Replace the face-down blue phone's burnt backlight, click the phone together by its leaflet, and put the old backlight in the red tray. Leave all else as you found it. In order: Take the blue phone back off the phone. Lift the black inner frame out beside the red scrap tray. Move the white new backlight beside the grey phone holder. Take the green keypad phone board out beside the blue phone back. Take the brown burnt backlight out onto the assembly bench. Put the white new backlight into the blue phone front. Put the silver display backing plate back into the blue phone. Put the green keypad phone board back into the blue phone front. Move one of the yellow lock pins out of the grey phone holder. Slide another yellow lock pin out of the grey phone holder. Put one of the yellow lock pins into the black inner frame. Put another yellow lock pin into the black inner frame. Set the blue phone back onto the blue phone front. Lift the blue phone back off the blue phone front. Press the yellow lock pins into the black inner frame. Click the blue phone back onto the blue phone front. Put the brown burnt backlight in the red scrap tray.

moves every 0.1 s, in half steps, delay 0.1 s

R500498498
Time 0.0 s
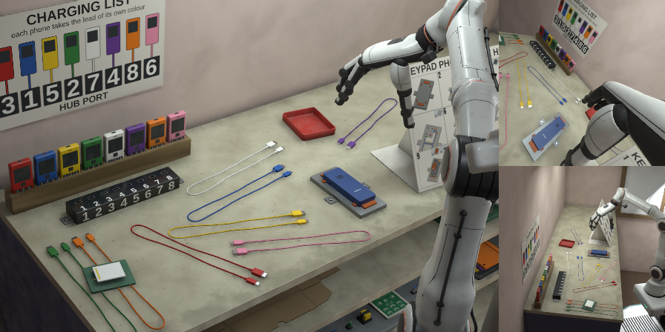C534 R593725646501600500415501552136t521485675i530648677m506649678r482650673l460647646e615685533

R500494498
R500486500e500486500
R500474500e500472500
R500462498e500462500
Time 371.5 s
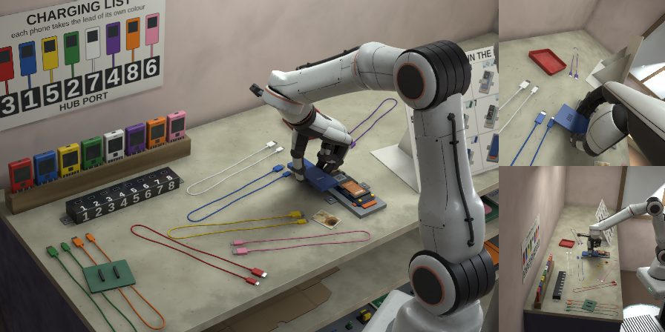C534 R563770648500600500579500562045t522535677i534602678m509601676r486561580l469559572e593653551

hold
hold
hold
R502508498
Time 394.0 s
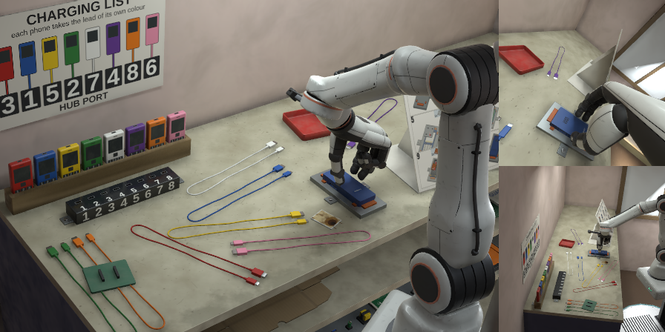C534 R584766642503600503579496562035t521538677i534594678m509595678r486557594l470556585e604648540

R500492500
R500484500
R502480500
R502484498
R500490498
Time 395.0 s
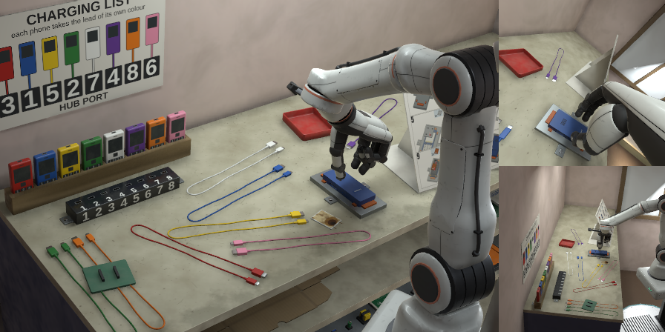C534 R584762642503600503579496562035t521538677i534594678m509595678r486557594l470556585e605648538

Rt499469503i494534503m498473469
Rt500460501i494543499m499472448
Rt501463496i491534495m502485446
Rt501476495i493518495m501495464
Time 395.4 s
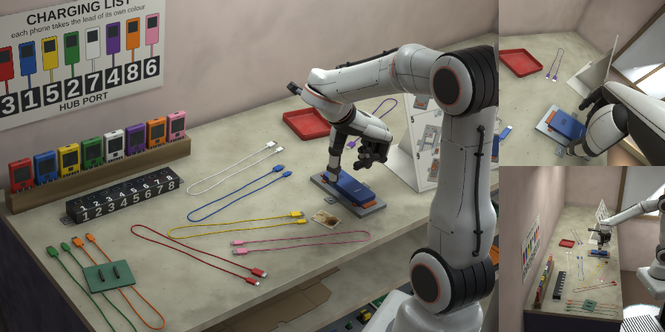C534 R584762642503600503579496562069t521508680i529630681m507567643r486557594l470556585e605648538

Rm501499485
Rm500499494
Rt500499500
hold
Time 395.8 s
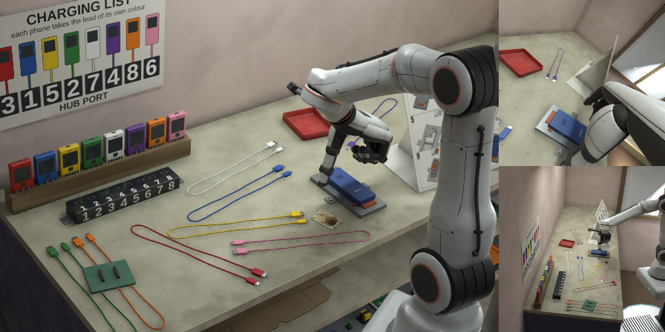C534 R584762642503600503579496562098t522484675i522646677m509562607r486557594l470556585e605648538

Rt500503501i500499500
Rt500512502i500493501
Rt500516501i500489500
Rt499513500i499493499
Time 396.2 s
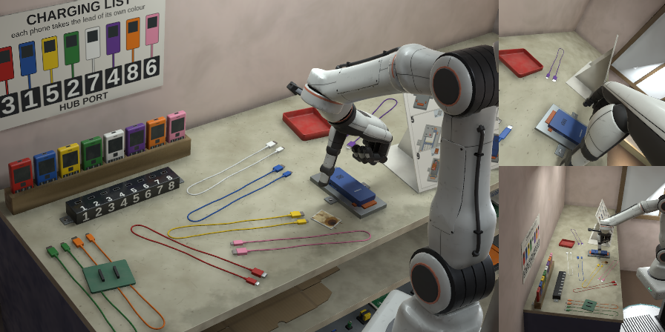C534 R584762642503600503579496562090t522489676i522639679m508562606r486557594l470556585e605648538

Rt500510500i500496498
Rt500511500i500494499
Rt500513500i500489500
Rt500511500i500488500
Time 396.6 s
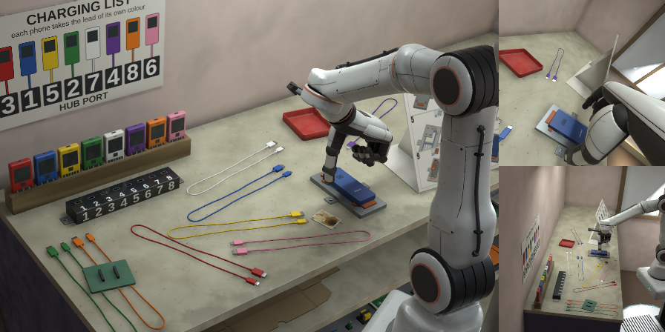C534 R584762642503600503579496562069t522506677i522629678m508562606r486557594l470556585e605648538

Rt500509499i500488500
Rt500509495i500488493
Rt500510488i500488486
Rt501509483i502489480
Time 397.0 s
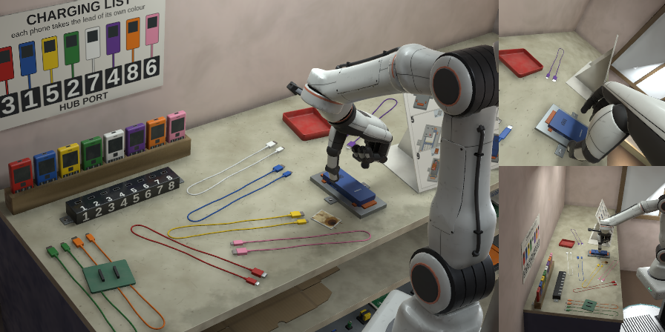C534 R584762642503600503579496562045t521520675i522612676m508562606r486557594l470556585e605648538

Rt500503491i500497491
Rt501504490i501498493
Rt501504494i500498497
Rt501502496i501499497
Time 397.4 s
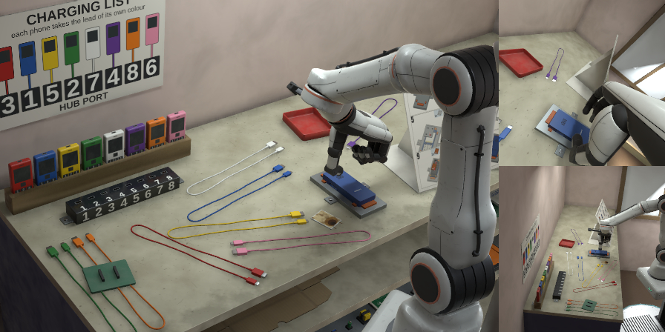C534 R584762642503600503579496562032t522529660i523602659m508562606r486557594l470556585e605648538

Rt500500499
Rt501499499i500501500
Rt500500499
hold
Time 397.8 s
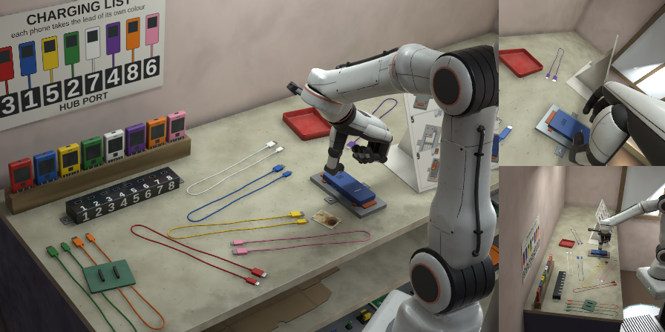C534 R584762642503600503579496562029t523532655i524601656m508562606r486557594l470556585e605648538

hold
R500498494500498500500
R495500484500496500500
R492500478500494500500
R490500477500494500500
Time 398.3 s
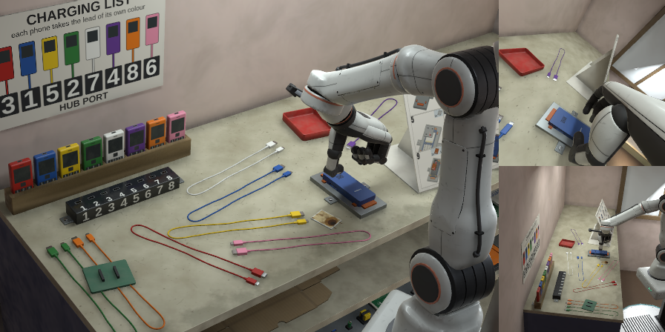C534 R583762640503600503577496563029t523532654i523601656m508562606r486557594l470556585e605647537

R490498477498494500500
R490498475498494500500
R492498475500494502500
R492500477500494502500
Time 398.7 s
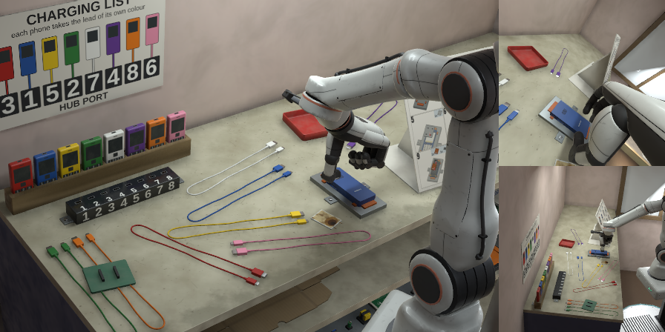C534 R581762635503600502574496567029t523532654i523601656m508562606r486557594l470556585e607647533

R490500477498494500500
R490500477498494500500
R490498477498494502500
R490498477498494502500
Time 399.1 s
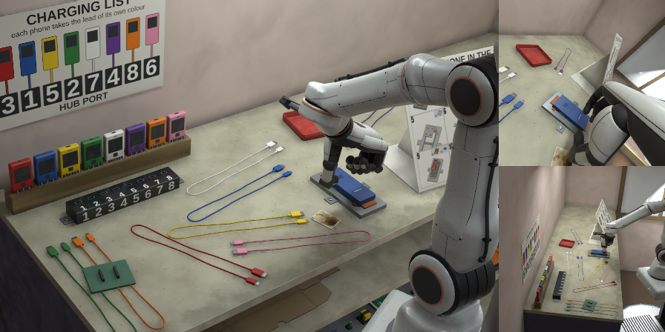C534 R579762629502600502571497570029t523532654i523601656m508562606r486557594l470556585e609646529

R490500477500494500500
R490500477500494500500
R490500475498494500500
R490500477498494502500
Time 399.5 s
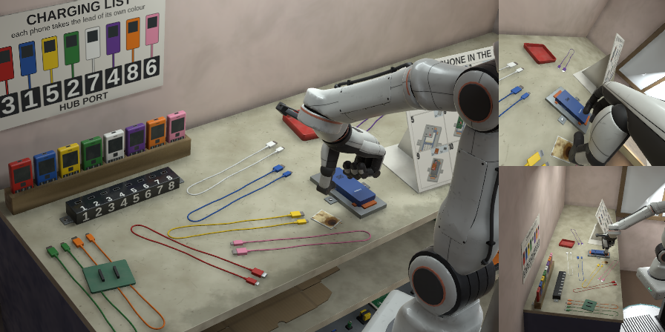C534 R577762624502600502568497574029t523532654i523601656m508562606r486557594l470556585e612646526

R490502477498494502500
R492502477498494500500
R492502477498494500500
R490506477500492500500
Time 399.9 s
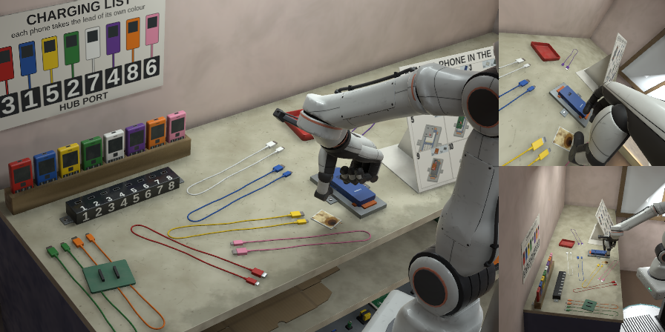C534 R575763619502600502564498577029t523532654i523601656m508562606r486557594l470556585e614646523

R491508481500494502500
R493512482498496502500
R495520486498496500500
R497524492
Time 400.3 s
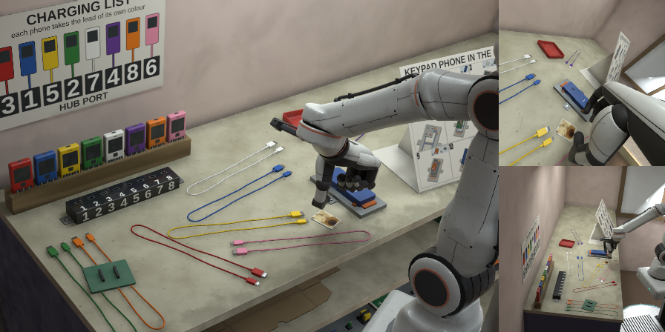C534 R573765615501600501561498579029t523532654i523601656m508562606r486557594l470556585e616646521

R500524496
R502524498
R500524500
R500524500
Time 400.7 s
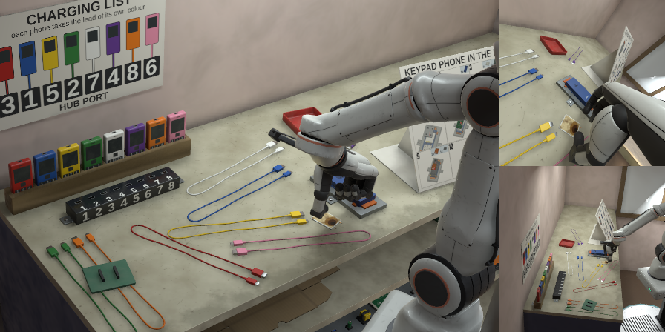C534 R572771614501600501560498580029t523532654i523601656m508562606r486557594l470556585e614646523

R500522500
R502520500
R502516500
hold
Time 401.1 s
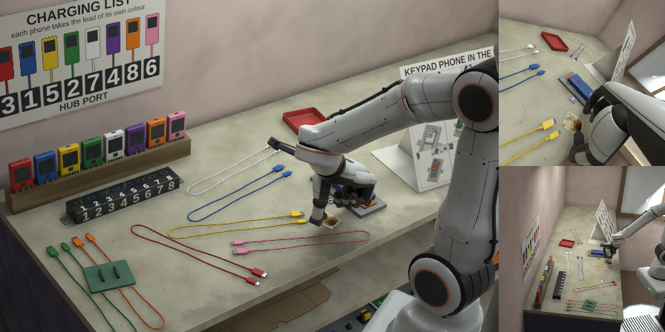C534 R572776614501600501560498580029t523532654i523601656m508562606r486557594l470556585e611646526

hold
hold
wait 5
R494512506t500501500i500499500
R489524513
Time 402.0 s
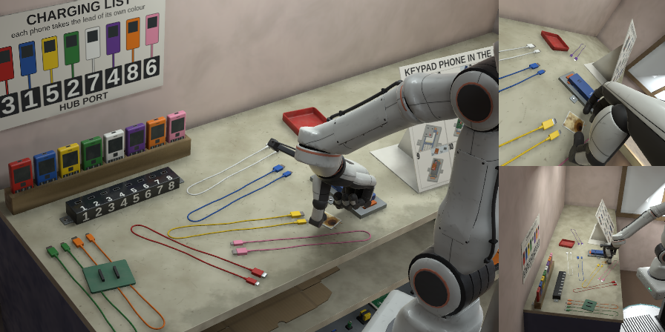C534 R572776614501600501560498580029t523532654i523601656m508562606r486557594l470556585e611646527

R491528511
R494520506
R498510502
hold
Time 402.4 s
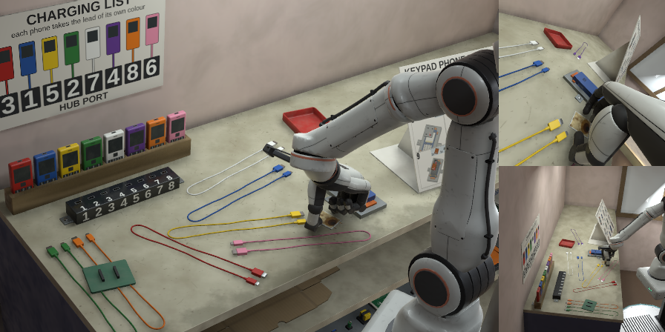C534 R570781616501600501560499580028t523532654i523601656m508562606r486557594l470556585e606647532

hold
Rt501507500i501496500
hold
Ri500496501
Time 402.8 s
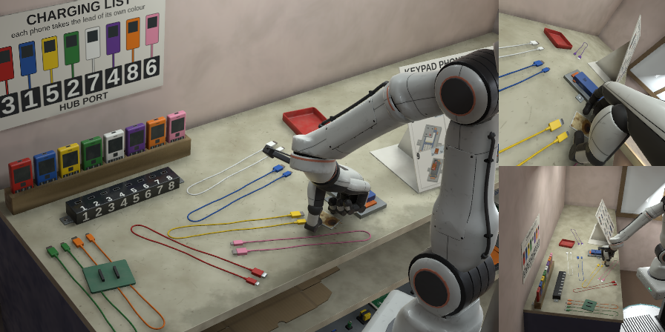C534 R570782616501600501560498580023t524536654i524598656m508562606r486557594l470556585e605647532

Rt500502500i500496501
Rt500499500i500499500m500500499r500500499l501500499
Rt499501499i500497499m501500496r500500496l501500496
Rt500502499m501500495
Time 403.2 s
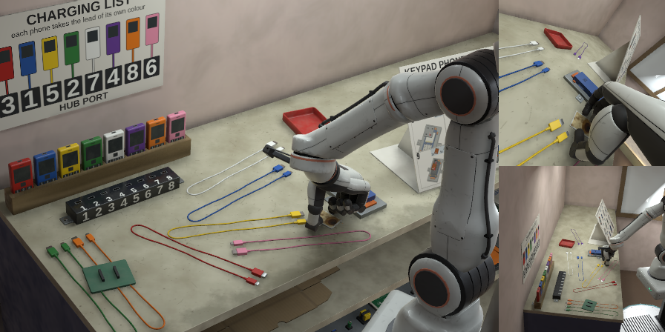C534 R570782616501600501560498580021t524538655i524596656m508562605r486557593l470556584e606647532

Rt500504499i500497499m500500495r500500496l501500496
Rm500500495r500500496l501501496
Rm500500496r500500496
Rm500500496r500501496l500501497
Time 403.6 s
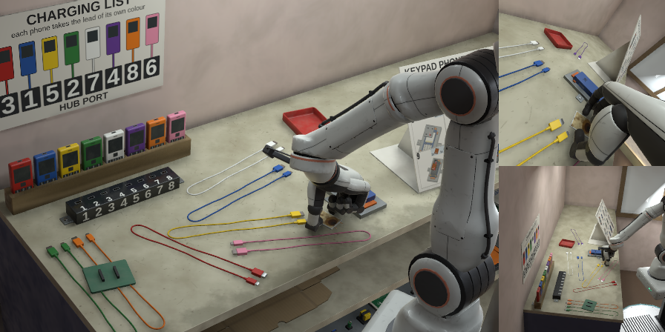C534 R570782616501600501560498580021t524537655i524596656m509562598r486557587l470556579e605647532

R502492500m500500496r500501496l500501497
R502480502
R501468514m500501497r499502498l500501498
R502460534500496500500
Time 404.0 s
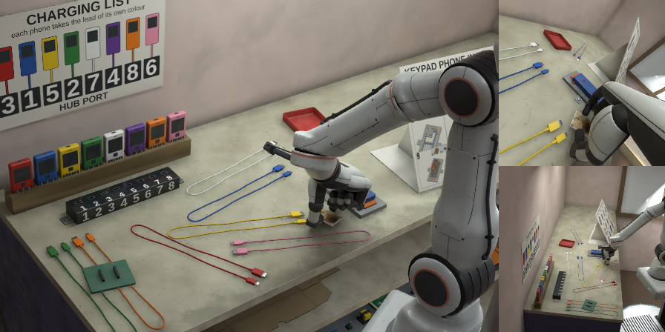C534 R571779617501600501560498580021t524538655i524596656m509562593r486558583l470558575e607646531

R504460558500492500500
R506464578500490500500r500501499
R507472590500488500500
R507478596502488500500
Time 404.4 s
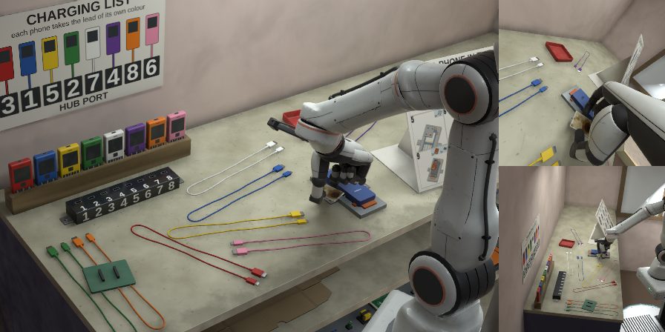C534 R572771631501600500555499583021t524538655i524596656m509563592r486559582l469558575e607647531

R507484600502488500500
R507492602504486500500
R507496602504486500500
R505498600504488502500
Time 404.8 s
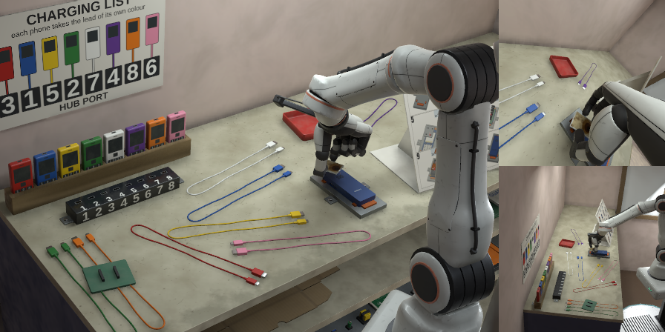C534 R573768652501600500546500589021t524538655i524596656m509563592r486560582l469558574e603649542

R505498602504488502500
R507498602504486500500
R507498600504486500500
R507500602504488502500
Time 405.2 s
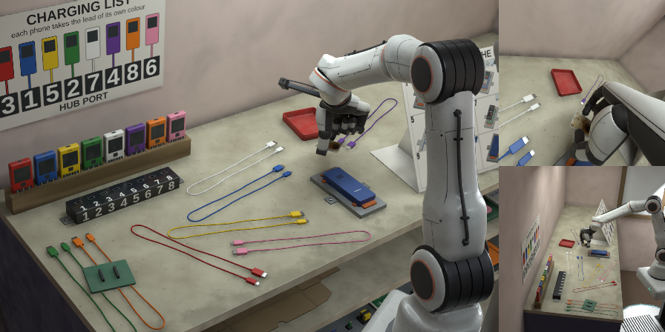C534 R575768675501600500537500593021t524538655i524596656m509563592r486560582l469558574e600653556

R507500598504488502500
R507502596504488502500
R507502592506488502500
R506502580504490500500
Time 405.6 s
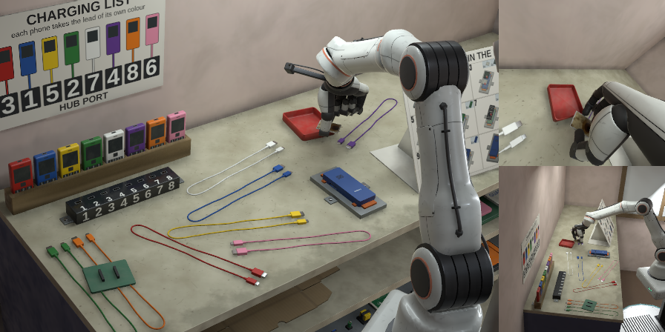C534 R576769697500600500528500596021t524538655i524596656m509563592r486560582l469558574e599661571

R504500558504492500500
R503500542
R502500524504498502500
hold
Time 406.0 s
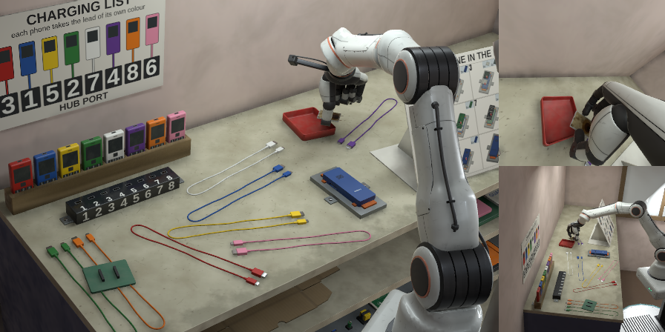C534 R577770709501600500523500597021t524538655i524596656m509563592r486560582l469558574e599669581

R500498500
hold
hold
hold
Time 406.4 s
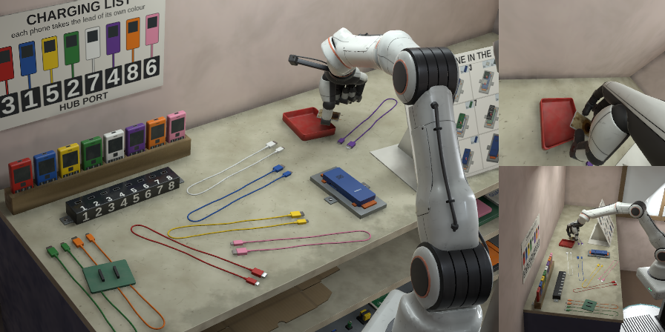C534 R577770710500600501523499597021t524538655i524596656m509563592r486560582l469558574e599670582

R500496498
R500494496
hold
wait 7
R486502503
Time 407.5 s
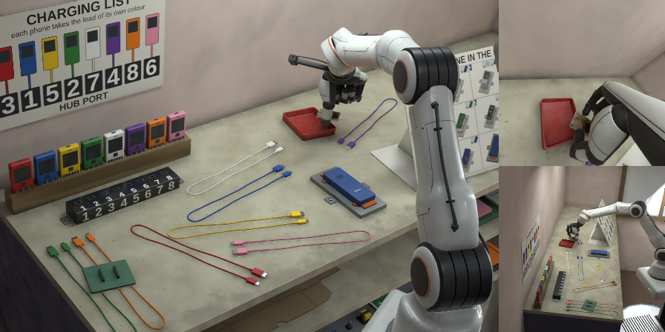C534 R577769710500600501523499597021t524538655i524596656m509563592r486560582l469558574e599669581

R473506510
R459516517
R455522519
R469534512
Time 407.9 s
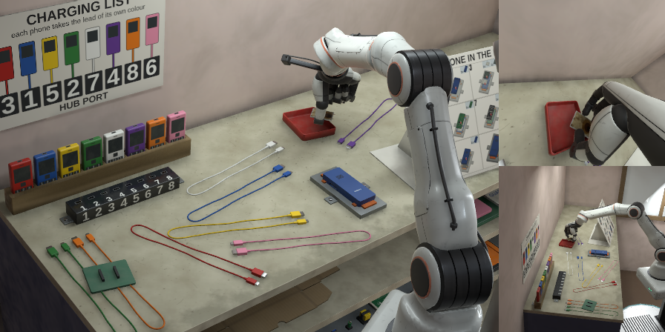C534 R572771712500600501523499597021t524538655i524596656m509563592r486560582l469558574e596673584

R488538505
R496532500
R500522498
R500510498
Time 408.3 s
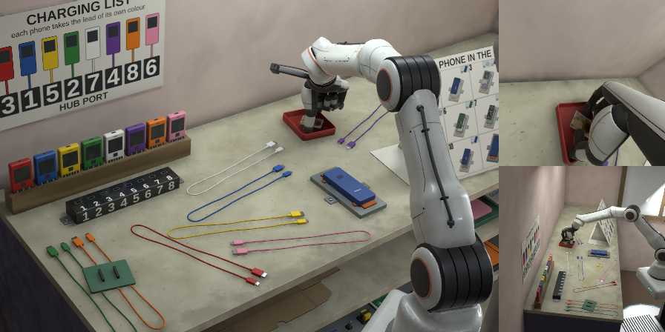C534 R567779714500600501523499597021t524538655i524596656m509563592r486560582l469558574e593678588

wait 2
Rt500502499i500498499
Rt501500500i500501500
Rt500499500
Rt500498500i500502500
hold
Ri500503500
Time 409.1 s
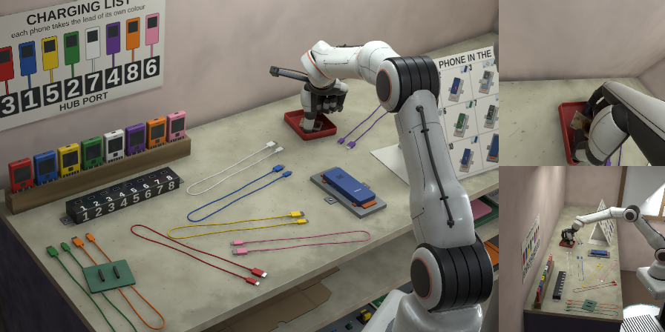C534 R567781714500600501523499597021t524537655i524596656m509563592r486560582l469558574e593678588

Rt500497500
Ri499504500
Rt499496500i499504501
hold
Rt499495500i499505501
hold
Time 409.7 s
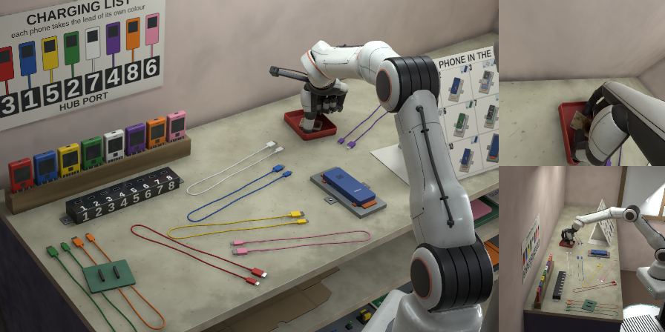C534 R567781714500600501523499597021t524538654i524597655m509563592r486560582l469558574e593678588

Rt500494501i499506501
hold
Rt500493501
Ri499507501
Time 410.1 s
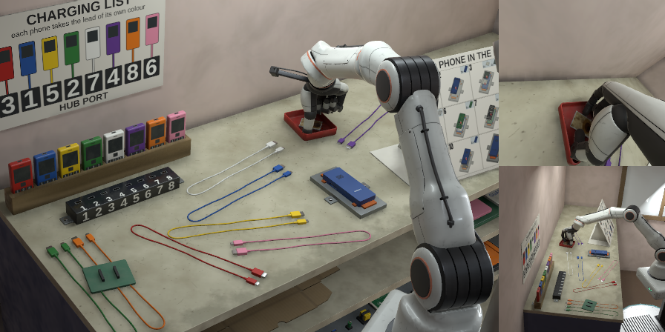C534 R567781714500600502523498597021t524537654i524596655m509563592r486560582l469558574e593678588

Rt500492501
R502502496t500492502i499508502
hold
R502494496t499489502i498510502
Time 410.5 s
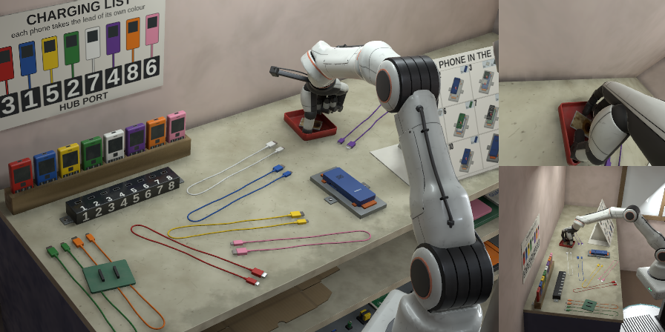C534 R567781715500600502523498597021t524537654i524596655m509563592r486560582l469558574e593678588

R502478496i498511502
R504456496t499488502r501500500l499500500
R506438494t499490501i499509501
R513424491t500503499i500496499m500499506r500499503l501498503
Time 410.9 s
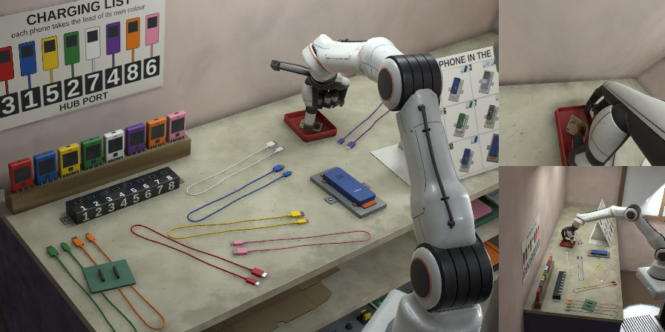C534 R567775714500600502523498597038t523526656i522607657m509563592r487560582l469558574e594676587

R525416486t501507499i501493499m500500508l501498505
R533420484m500500509r499498508l501499503
R531430484t500503499m500499507l500500502
R525444486m500499505r500499506l500500502
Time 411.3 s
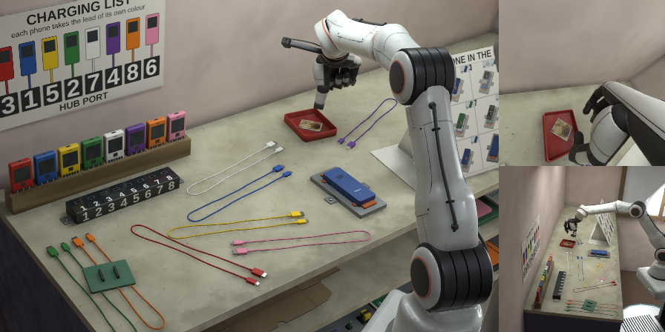C534 R573758712500600502523498597028t524532655i523601656m509562601r486557588l469556578e597669581

R517460491r500500503l500500502
R510476493r500500503l501500502
R504488496m500500501l501500502
Rl500500502
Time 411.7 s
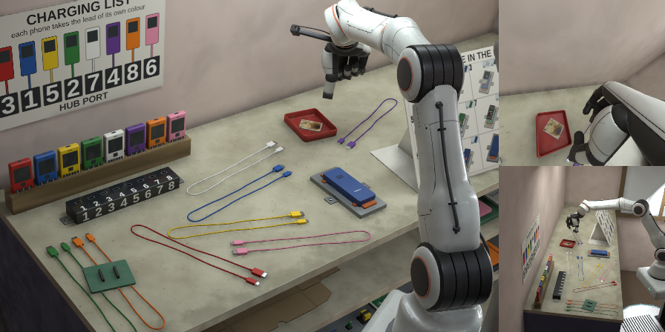C534 R576751710500600502523498597027t523533654i523601656m509562605r486557593l469556581e599666577

Rl500500502
Rl500500502
hold
Rl501499501
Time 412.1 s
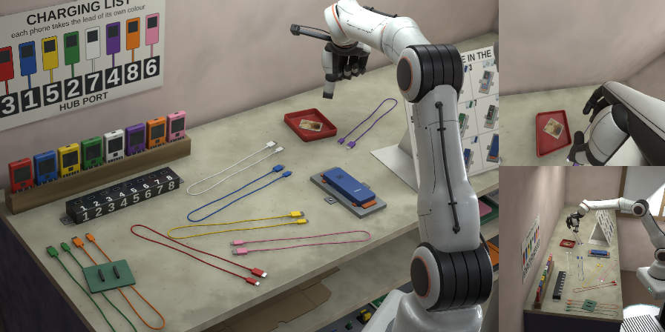C534 R576750710500600501523499597027t523533654i523601656m509562605r486557594l469556584e599666577

hold
hold
hold
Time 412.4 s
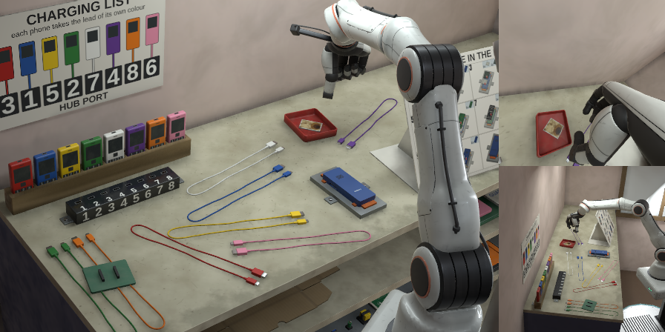C534 R576751710500600501523499597027t523533654i523601656m509562605r486557594l470555584e599666577

hold
hold
hold
hold
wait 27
done
